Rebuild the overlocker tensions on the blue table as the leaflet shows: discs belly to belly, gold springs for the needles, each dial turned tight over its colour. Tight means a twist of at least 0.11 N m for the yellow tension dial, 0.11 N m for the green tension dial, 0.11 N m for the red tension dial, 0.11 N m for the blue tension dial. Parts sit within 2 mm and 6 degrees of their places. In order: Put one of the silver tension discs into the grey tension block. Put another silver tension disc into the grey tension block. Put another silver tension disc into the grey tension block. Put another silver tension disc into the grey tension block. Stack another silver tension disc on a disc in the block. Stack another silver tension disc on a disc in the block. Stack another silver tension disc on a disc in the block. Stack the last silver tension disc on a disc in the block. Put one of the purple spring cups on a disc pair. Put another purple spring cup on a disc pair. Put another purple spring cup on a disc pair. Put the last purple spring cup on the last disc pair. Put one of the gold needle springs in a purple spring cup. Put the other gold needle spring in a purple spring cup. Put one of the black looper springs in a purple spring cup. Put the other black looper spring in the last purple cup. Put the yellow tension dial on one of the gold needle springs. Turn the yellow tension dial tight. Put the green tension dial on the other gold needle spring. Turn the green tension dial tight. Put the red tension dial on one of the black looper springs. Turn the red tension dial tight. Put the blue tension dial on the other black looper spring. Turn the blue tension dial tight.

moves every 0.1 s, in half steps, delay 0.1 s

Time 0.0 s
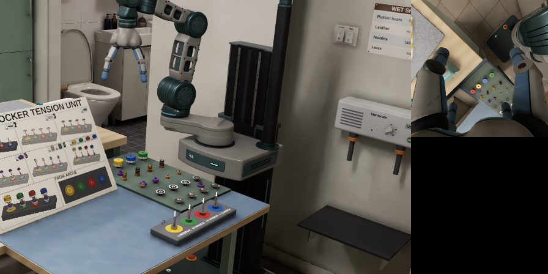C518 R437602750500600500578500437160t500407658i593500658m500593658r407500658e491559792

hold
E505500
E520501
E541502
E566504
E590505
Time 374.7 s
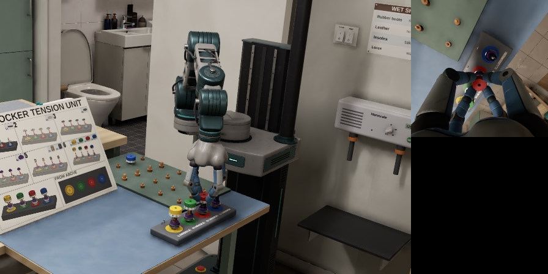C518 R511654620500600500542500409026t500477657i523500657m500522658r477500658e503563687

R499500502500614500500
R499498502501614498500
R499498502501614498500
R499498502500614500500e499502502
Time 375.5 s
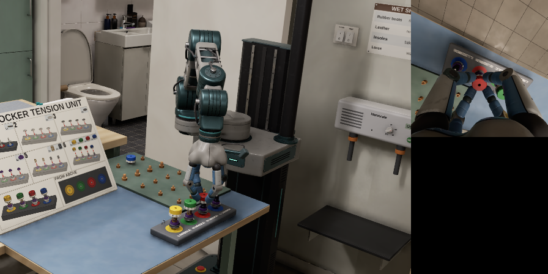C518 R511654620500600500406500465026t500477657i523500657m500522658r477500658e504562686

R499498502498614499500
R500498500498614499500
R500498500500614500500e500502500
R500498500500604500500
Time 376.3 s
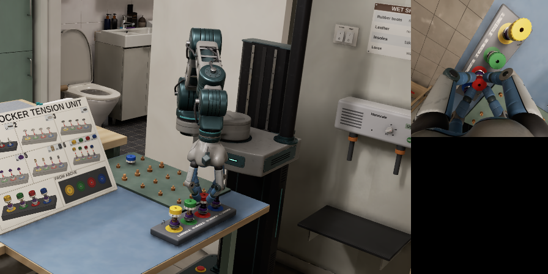C518 R511654620500600500436500577026t500477657i523500657m500522658r477500658e504561686

R500498500500502500500
hold
Rt500505498i493500497m500491496r508500496
Rt500502499i498500499m500497499r503500499
Rt500499500i501500500m500501500r499500500
Rt500497500i503500500m500503500r497500500
Rt500495500i505500500m500505500r495500500
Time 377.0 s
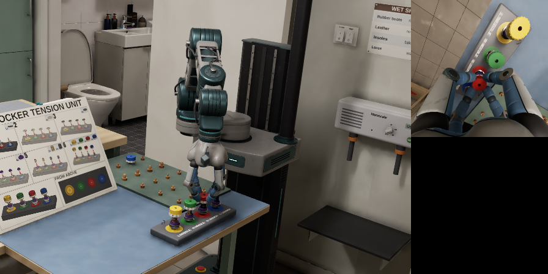C518 R511654620500600500437500577029t500476658i524500658m500524658r476500658e504561686

Rt500494500i506500500m500507499r494500499
Rt500496500i504500500m500505499r496500500
Rt500499500
hold
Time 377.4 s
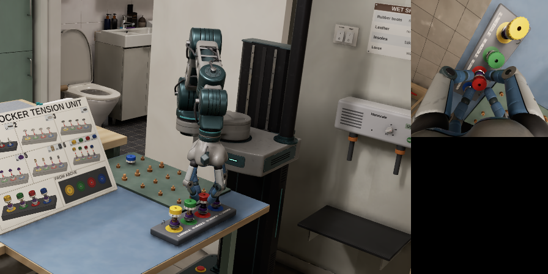C518 R511654620500600500437500578041t500470658i529500658m500530658r470500658e504561686

R500488500m500499500
R498476503m500499500
R493468512500496500500
R484466526500490500500
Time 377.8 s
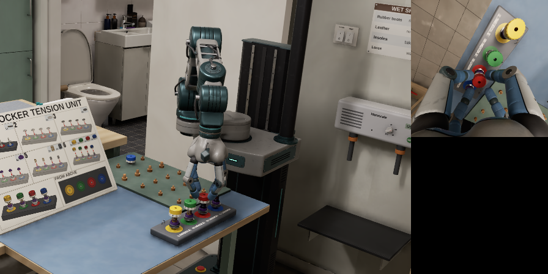C518 R510650621500600500436500577040t500471658i529500658m500529657r470500658e503559688

R468470549500482500500
R457480570500476500500
R447488586500472500500
R443494590501470498500
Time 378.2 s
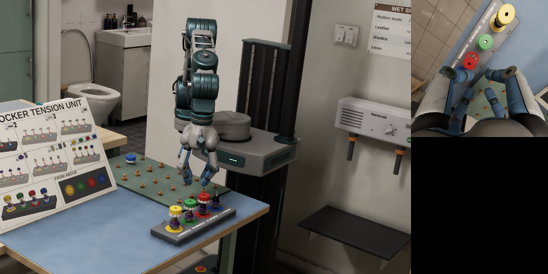C518 R502645634500600499425500566040t500471658i529500658m500529657r470500658e498554701

R441498593501470498500
R441500593502470501500
R442500595502470501500
R443498593503470500500
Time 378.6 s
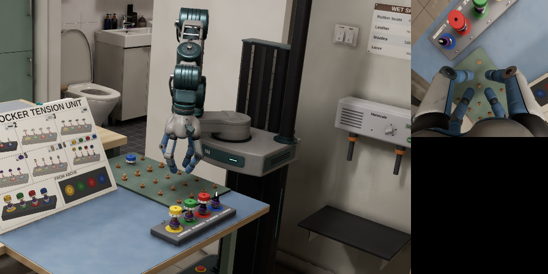C518 R490645653500600499412500548040t500471658i529500658m500529657r470500658e493549719

R442500592501468498500
R442500592500468500500
R441500593502470501500
R441500593503470500500
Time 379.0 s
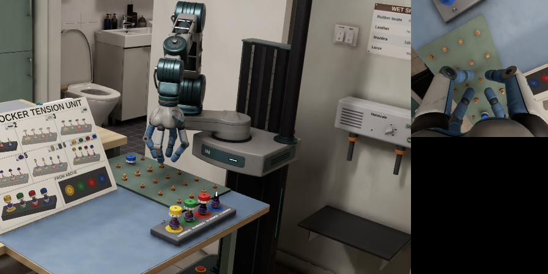C518 R477645672500600499404500527040t500471658i529500658m500529657r470500658e490546736

R442500592503470500500
R442500592500470500500
R441500593500470500500
R441502593502468501500
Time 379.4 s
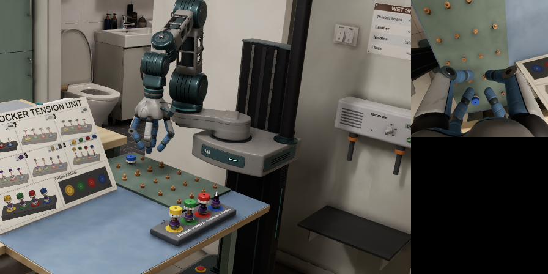C518 R465645692500600499400501505040t500471658i529500658m500529657r470500658e490545750

R443508590502470501500
R446516587502470501500
R452526577503474500500
R463534560502476501500
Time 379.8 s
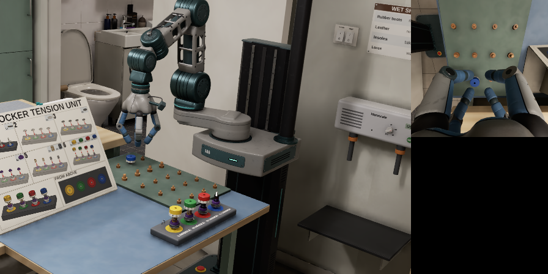C518 R453648710500600499401500483040t500471658i529500658m500529657r470500658e491545758

R477540538502482501500e483508505
R488538521500488500500
R495530509
R497522500
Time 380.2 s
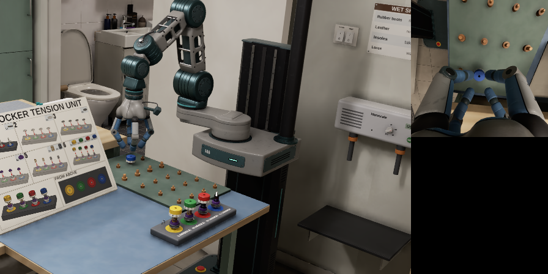C518 R450656715501600500403501474040t500471658i529500658m500529657r470500658e487546758

R501516498
R502510501
hold
hold
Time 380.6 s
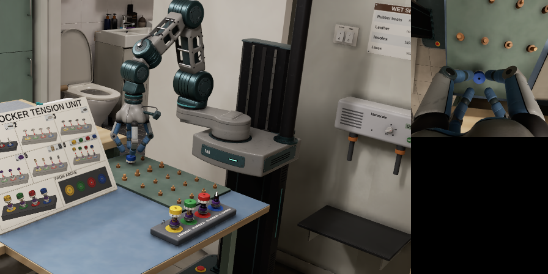C518 R450658715500600500403500474040t500471658i529500658m500529657r470500658e486547756

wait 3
R500510500
R500520500
R502526501
R502528501
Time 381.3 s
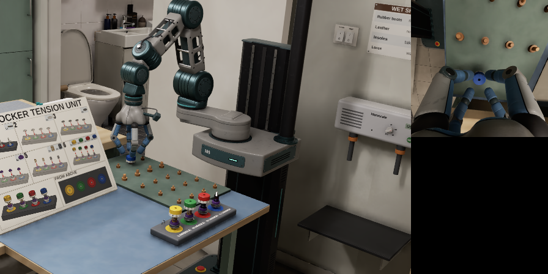C518 R450661715501600500403500474040t500471658i529500658m500529657r470500658e485547755

R500522500
R500516500
R500508500
hold
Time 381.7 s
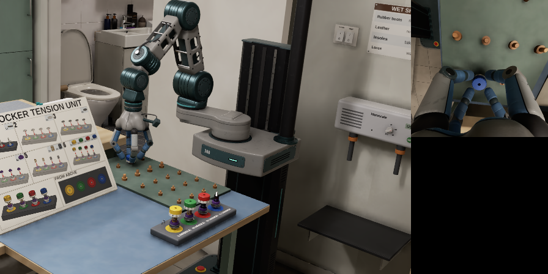C518 R450665715501600500403500474040t500471658i529500658m500529657r470500658e483548753

hold
Rt500505500i495500500m500495500r506500500
hold
Rt500505500i495500500m500495500r506500500
Rt500505500i495500500m500495500r506500500
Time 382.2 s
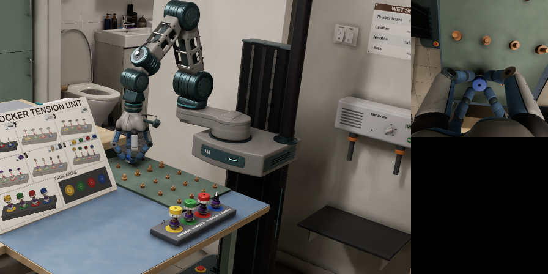C518 R450665715500600500403500474032t500475658i526500658m500525657r475500658e483548753

Rt500505500i495500500m500495500r506500500
Rt500501500i499500500m500499500r503500499
Rt500504497i494500497m500494497r507500496
Rt500505497i492500496m500491496r509500495
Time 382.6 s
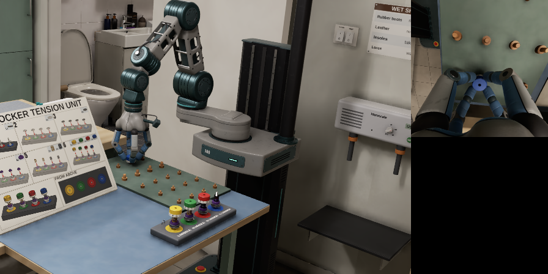C518 R450665715500600500403500474028t500477658i524500658m500524658r477500658e483548753

Rm500492496
R501492498
R501484498
R500476500
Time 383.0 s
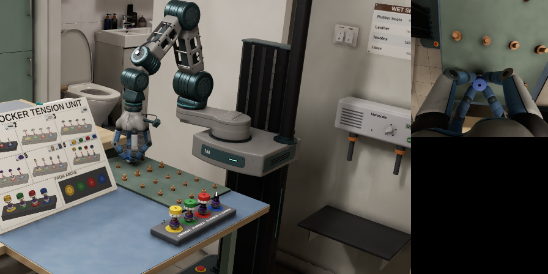C518 R450663715500600500403500474027t500477657i523500657m500523657r477500658e484548754

R500472500502498501500
R501462498502490501500
R505454494500478500500
R510452488500470500500
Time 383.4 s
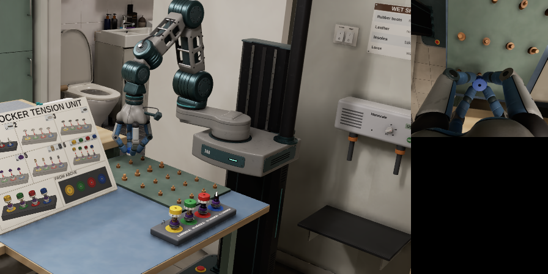C518 R450656715500600500406500467027t500477657i523500657m500523657r477500658e488546757

R515456481500464500500
R521464473501462498500
R525472469501460498500
R529478464500460500500
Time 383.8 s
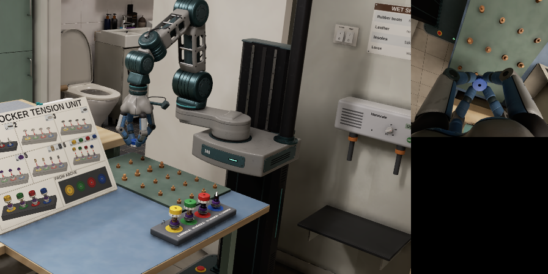C518 R454648710500600500418500443027t500477657i523500657m500523657r477500658e491545759

R532482464500462500500
R532486464500462500500
R531492461500462500500
R531496461500460500500
